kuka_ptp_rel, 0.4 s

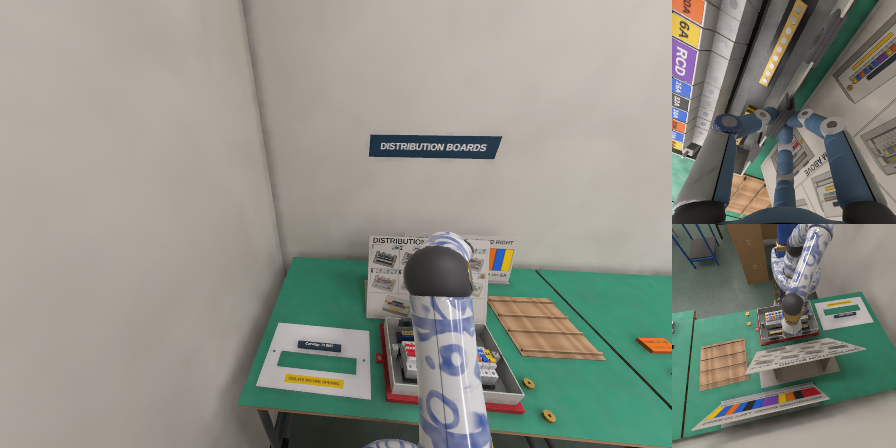R joints -12 39 -40 92 27 63 -35, 530 -130 91, -5 3 -100, 100 -2 -5, 7, tips 0 -16 146, 7 6 144, -7 6 144. Torso joints 522. Base. Camera 30 158 720, 86 6 -51, 7 -100 0

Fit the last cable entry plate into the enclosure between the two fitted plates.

PTP_REL {A1 0.15, A2 0.67, A3 0.49, A4 0.52, A5 0.45, A6 -1.15, A7 -0.20}
GRIP(0.0)
